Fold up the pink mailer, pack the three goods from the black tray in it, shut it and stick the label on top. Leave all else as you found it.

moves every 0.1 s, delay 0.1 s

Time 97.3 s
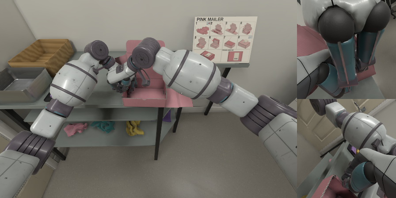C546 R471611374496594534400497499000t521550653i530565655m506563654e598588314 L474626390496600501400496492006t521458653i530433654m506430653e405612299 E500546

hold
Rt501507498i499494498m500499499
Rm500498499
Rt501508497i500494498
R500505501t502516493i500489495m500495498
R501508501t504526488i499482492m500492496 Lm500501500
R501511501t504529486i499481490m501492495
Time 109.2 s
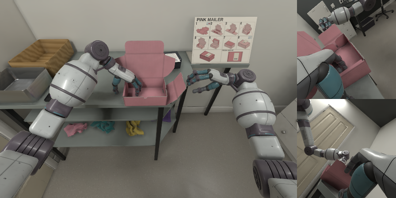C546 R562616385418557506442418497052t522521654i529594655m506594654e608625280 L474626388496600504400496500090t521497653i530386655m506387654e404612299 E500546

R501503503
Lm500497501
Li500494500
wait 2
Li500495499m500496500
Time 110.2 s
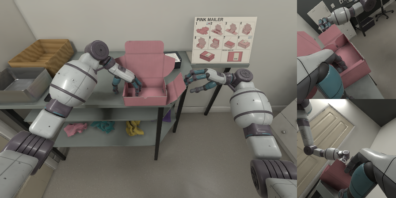C546 R555615385418557505442418497052t522521654i529594655m506594654e604626281 L474626388496600504400496500090t521497653i530386655m506387654e404612299 E500546

R469489502499500499500
R467493502499500497500 Lm500496501
R467497503499500495500
R467501505499501493500
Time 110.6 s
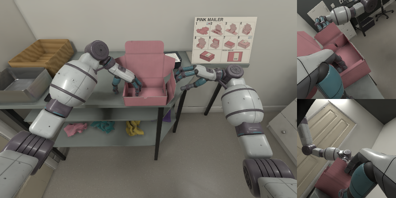C546 R541611386421561504439421497052t522521654i529594655m506594654e600627283 L474626388496600504400496500090t521497653i530386655m506387654e404612299 E500546

R468504505498501490500
R470506506498501486500i501501500
R474506506499501484500e505488511
R479505504499501483500 Li500496500
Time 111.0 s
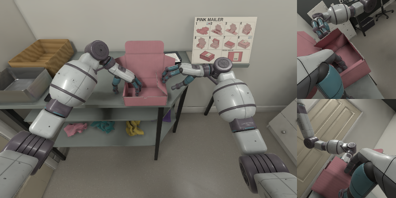C546 R529613387435576504424435500052t522521654i530593655m506594654e600624287 L474626388496600504400496500090t521497653i530386655m506387654e404612299 E500546

R483505504499501483500i500502500
R484505504499500483500
R486505504499500483500
R488504504499501483500i500499500
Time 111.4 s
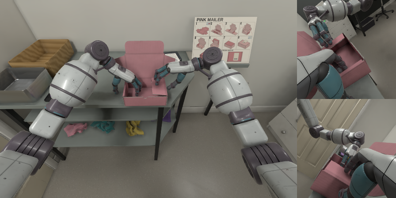C546 R522614388456590502410456501053t522521654i530595655m506594654e601617293 L474626388496600504400496500090t521497653i530387655m506387655e404612299 E500546

R492504504500501487500
R497503503500500493500m500501501
Li500496499m500495500
hold
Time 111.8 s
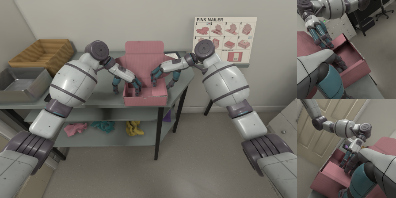C546 R521615389468595503405468501053t522521654i530594655m506594655e601614296 L474626388496600504400496500090t521497653i530387655m506387654e404612299 E500546

Rt499502499
R500504502500500499500t500501500i500498500m500498500 Lm500495501
R499506502500500494500i500495500m500495500
R498508502499500488500i500495500m500494500
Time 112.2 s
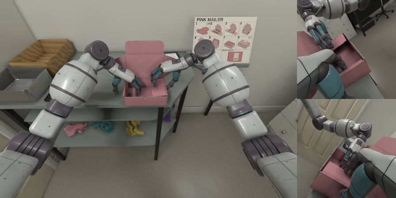C546 R521616389471596503404471501051t521521653i530592655m506594655e601613297 L474626388496600504400496500090t521497653i530386654m506387654e404612299 E500546

R498509503499501485500i500495500 Li500497500
R498509503500501485500i500495500m500499500 Lm500494501
R499510502500500486500i500495500
R499510502499500486500i500495500 Li500497501m499494502
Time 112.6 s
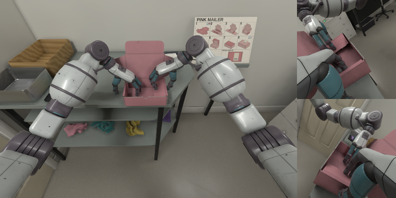C546 R521619389493600503400493502046t522521654i530586655m506590655e601608302 L474626388496600504400496500090t521497653i530386654m506387654e404612299 E500546

R499509502499500488500t500508499i500497499m500497499
R500508502500500491500
R501508502500500492500t500507499i500498499m500496499 Li500497500
R501508503500500492500m500497500
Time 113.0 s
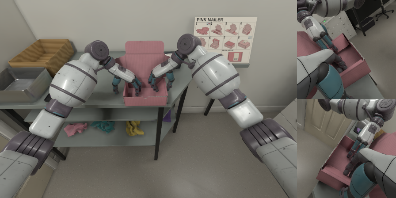C546 R521622389508600502400508502038t522527653i530583654m506587654e600604305 L474626388496600504400496500090t521497653i530387655m506387655e404612299 E500546

R500508503499501492500i500497500
R500507502499501493500t500503500m500498500
R501505502i500497500 Lm500494500
Rt500503500m500498500
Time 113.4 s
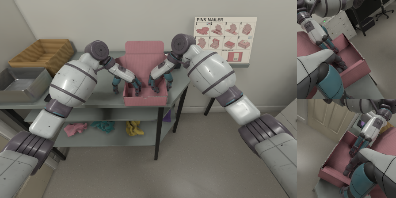C546 R522623389518598501402517503033t522529653i530580654m506585654e599602307 L474626388496600504400496500090t521497653i530387655m506387655e404612299 E500546

R502504502t500504500i500497500m500498500 Li500497499
R502504502t500504499m500498500
R503503502t500505499i500496500m500497500
Rt500506499i500495499
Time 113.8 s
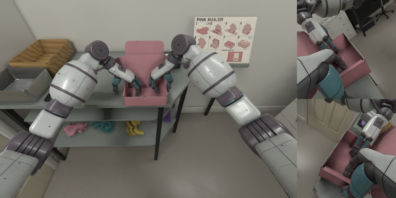C546 R522624389517598501402517503028t522532652i530579654m506582654e599602306 L474626388496600504400496500091t521497653i530387654m506385654e404612299 E500546

Ri500494499m500497500
R501503502t500507499i499493498m500497499 Lm499497501
Rt501508499i499493498m500497499
Rt501509498i500493498m500497499
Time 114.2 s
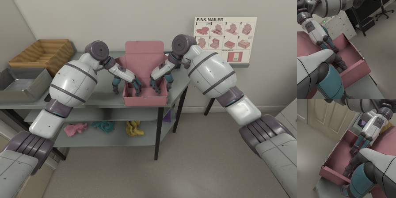C546 R523624389517598501402517503022t521535652i529576654m506579653e599602306 L474626388496600504400496500090t521497653i530387654m506385654e404612299 E500546

Rt501510498i500492498 Lm500498501
R501502502500499503500t501511498i500491498m500497500
R502501502500499505500t501512497m500496499
R503501502500500506500t501514497i500490497m500496499
R503502502500500506500t501514497i500488497m500495499
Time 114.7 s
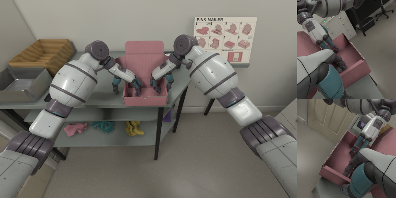C546 R523624389512599502401512502020t522536652i530575654m506577654e600604305 L474626388496600504400496500090t521497653i530387654m506386654e404612299 E500546

R503502502500500506500t501515496i500488496 Li500497500m500498501
R503502502500500506500t501516496i499486495m501494498 Lm500499501
R503502502500500506500
R503502502499500506500t501517495i499485495m500493497
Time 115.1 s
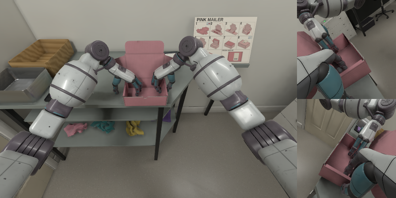C546 R524623389503600502400503502018t522538652i530575654m506576654e602606302 L474626388496600504400496500090t521497653i530387654m506386654e404612299 E500546

R503502502499500506500
R503502502500500506500t502518495i500483494m500493497
R504502502500500505500 Lm499500501
R504502502500500505500t502519494i499482493m501492497 Li500496500
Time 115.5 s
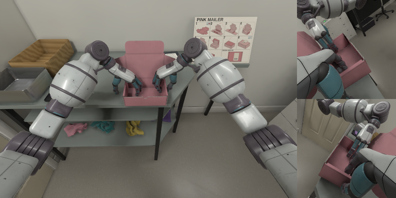C546 R524623389494600502400494502016t521539652i530575655m505576654e603609300 L474626388496600504400496500090t521497653i530387654m506386654e404612299 E500546

R504502502500500506500
R503502502500500505500t502519494i499481493m500491497
R502502502500500503500 Li501496500
Rt502519494i500483493m500493497 Lm500500501
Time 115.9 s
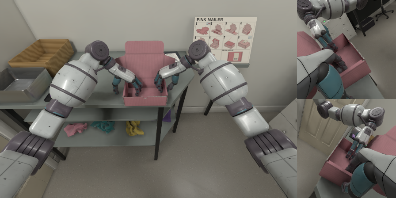C546 R525623389487599503401487502006t522544651i529568653m506571652e604611297 L474626388496600504400496500090t521497653i530388654m506386654e404612299 E500546

Rt502520493i500484493m501495498
Rm501494498 Li501495500
Rt502519494i499485494 L500510500t500497500i500500501m500502500
Rt501515495i499487495m500496498 L500494500t500494500i500505500m500505500
Rt501513497i499488496m500496499 L500475501i500504500
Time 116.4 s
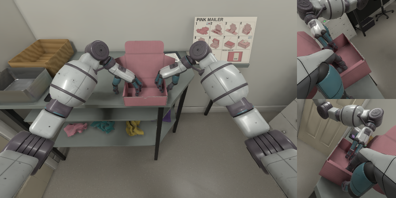C546 R525623388486599503401486502004t522544651i529568653m506570653e604611297 L474626388495600503400495500088t521496653i530388655m506387655e404611299 E500546

R500501501t501511497i500489496m500497499 L500459502t500494500i500502499m500505500
Rt501510497 L501457500t500495500i500503500m500505500
Rt501509497i500490496 L505466498t500495500i500505500m500505500
R500502501 L510476497501500500500t500495500i500505500m500505500
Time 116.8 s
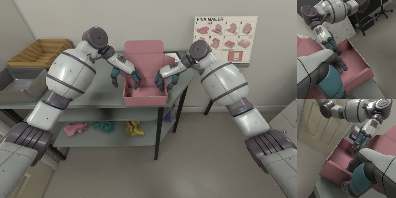C546 R525623388486599502401486502005t522544652i530568654m506570653e604610297 L474610388492600504400492499075t521489653i530393655m506394655e405604305 E500546

R500502504t501508497i500491496 L514487496502501499500t500495500i500505500m500505500
R500503506t501508498i500491497 L517493496503501499500i500505500m500505500
R500503508 L519497495503500499500t500496500i500505500m500505500
R501502510i499492497 L519498495503500498500t500496500i500505500m500505500
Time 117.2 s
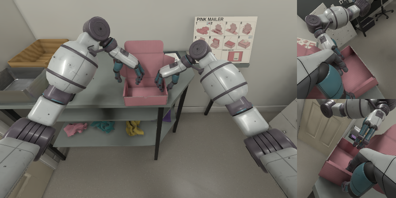C546 R525623390486599502401486502005t522543652i530568654m506570653e603610298 L481604386493599508400493500063t521484653i530399655m506400655e407604306 E500546

R501502510 L519498496503501498500t500496500i500505500m500505500
R500503510t501508498 L519498496503501498500t500497500i500505500m500505500
R501503510i500493497 L520499496503501499500t500497500i500505500m500505500
R501502509 L520500496504501499500t500497500i500505500m500505500
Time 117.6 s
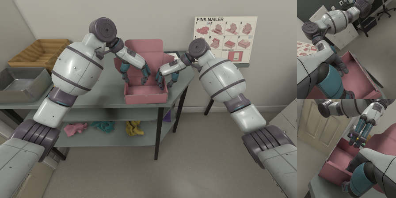C546 R525623394486599502401486502005t522543652i529567653m506570653e601608301 L489603384495599512400495500053t521479653i530405655m506406655e411606306 E500546

R501502510 L520500496504500498500t500496500i500505500m500505500
R501502510t501509498i500491497m500495498 L519500496503500498500t500496500i500505500m500505500
R500503507 L519500497503501498500t500496500i500505500m500505500
R500503505 L520500498503501499500t500496500i500505500m500505500
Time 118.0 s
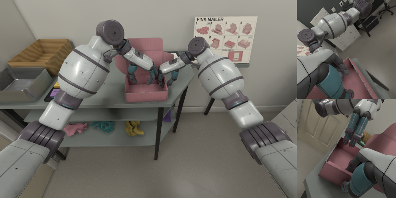C546 R526623398486599502401486502005t522543652i530567653m506570653e599606303 L498602382497598517400497501043t521475653i530412655m506412655e414608306 E500546

R500504503 L520501498503501499500t500496500i500505500m500505500
L520501498504501498500t500496500i500505500m500505500
L519502498504500498500t500496500i500505500m500505500
L519502499503500498500t500496500i500505500m500505500
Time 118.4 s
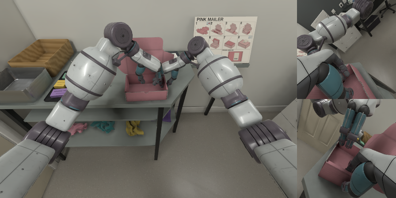C546 R525623399486599502401486502005t522543652i530567654m506570653e599606303 L507603381499597523400499502032t521471653i530418655m506419655e418610306 E500546

L520502500503501498500t500496500i500505500m500505500
L520503501503501499500t500496500i500505500m500505500
L519503501503501499500t500496500i500505500m500505500
L519503502504500498500t500495500i500506500m500505500
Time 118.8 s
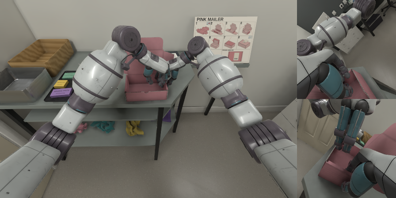C546 R525623399487599502401486502005t522543652i530567653m506570653e599606303 L515603381501596527400501503021t522466653i530424655m506425655e422611306 E500546

L519504503504500498500t500495500i500506500m500505500
L519505505503501499500t500495500i500506500m500505500
L518506507503501499500t500495500i500506500m500505500
L516506508503501498500t500495500i500505500m500505500
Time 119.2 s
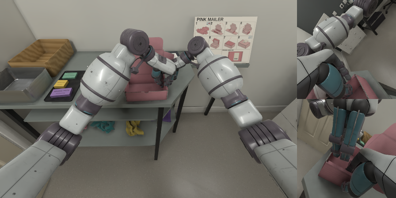C546 R526623399487599502401486502005t522543652i530567653m506570653e599606303 L524605383504595532400502504009t522460653i530431655m506431655e427612307 E500546

L508504505502500499500t500495500
L502501502t500495500
Ri499493497 Lt500495500
Lt499495500
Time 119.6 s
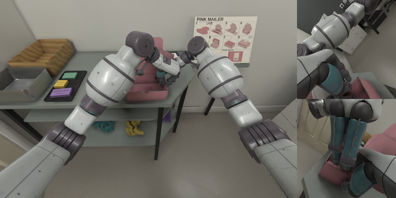C546 R526623399487599502401486502005t522543652i530567653m506569653e599606303 L527606385505594534400504504000t522454653i530435655m506435655e429613307 E500546

Rt501509498i499494498 L501502501t499495500
Rt501507498i500495498 L504505503500497500500t500498499i500502499m500501499
Rt501506498m500497498 L506508504500495500500t501495498i500505498m500502499
Rt501505499i500496499 L504509503t501492497i500507497m500503498
